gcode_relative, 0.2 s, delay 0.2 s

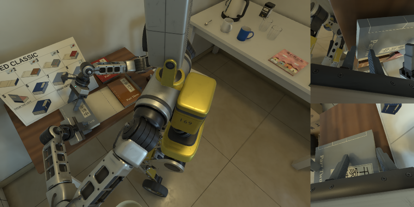R 507 95 54, 19 67 -72, 88 -44 -19, 66. L 365 174 49, -5 -64 -77, 76 -52 39, 30. Base. Camera -48 419 821, 17 -55 -82, -92 -38 6

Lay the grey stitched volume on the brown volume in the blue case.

T1 G91 G1 X-17.8 Y-40.2 Z3.2 A0.0 B0.0 C0.0 S63.1
T2 G91 G1 X-18.4 Y-40.1 Z2.4 A-0.4 B0.0 C-1.9 S27.8
